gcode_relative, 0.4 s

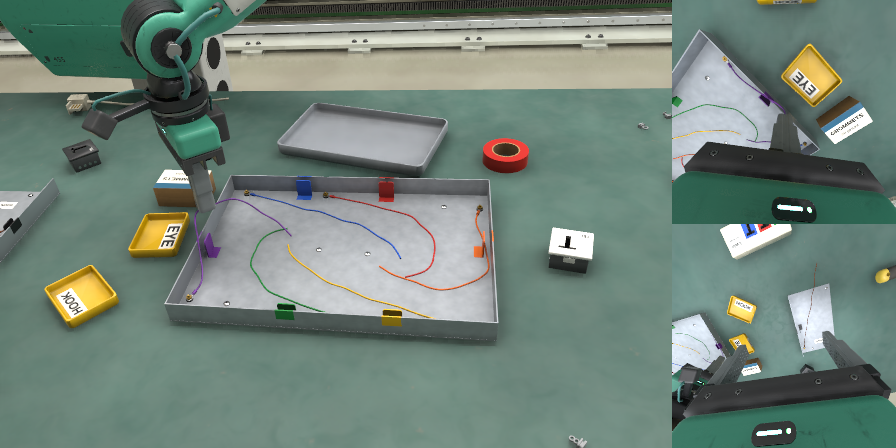R 567 113 219, 0 0 -100, 0 -100 0, 110. L 458 344 56, 1 0 -100, -73 -68 0, 0. Camera 1012 694 490, -75 -25 -61, -25 96 -8

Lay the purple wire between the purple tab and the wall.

T1 G91 G1 X0.0 Y0.1 Z0.0
T2 G91 G1 X-8.1 Y16.5 Z-13.9 A-0.1 B0.1 C0.0 S0.0
